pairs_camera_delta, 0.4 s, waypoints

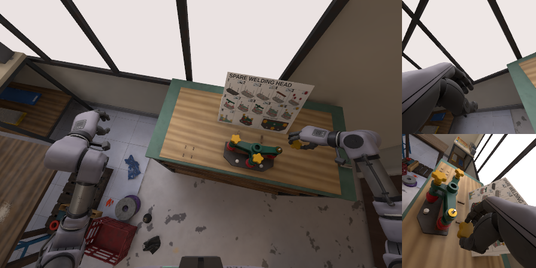R 446 47 697, -1 36 93, -82 -54 19, 34, tips 15 21 124, 22 69 125, 5 71 126, -12 43 55, -28 40 51. L -379 -40 597, -7 3 100, 18 98 -2, 27, tips 15 -26 125, 22 -68 126, 5 -67 125, -11 -40 66, -27 -38 59. Base. Head 0 69. Camera 854, 0 -36 -93

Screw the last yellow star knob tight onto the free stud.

R: position x=-40 y=+2 z=-22 rotation rx=-0.3 ry=-6.4 rz=-16.9 grip=-15 thumb thumb_x=+0 thumb_y=+12 thumb_z=-2 index index_x=+0 index_y=-4 index_z=-1 middle middle_x=+0 middle_y=-9 middle_z=-3 ring ring_x=+0 ring_y=-1 ring_z=+1 little little_x=+0 little_y=+0 little_z=+0 | L: position x=-1 y=+0 z=-1 grip=+1 thumb thumb_x=+0 thumb_y=+0 thumb_z=+0 index index_x=+0 index_y=+0 index_z=+0 middle middle_x=+0 middle_y=+0 middle_z=+0 ring ring_x=+0 ring_y=+0 ring_z=+0 little little_x=+0 little_y=+0 little_z=+0 | base forward=+0 left=+0 turn_left=+0.0
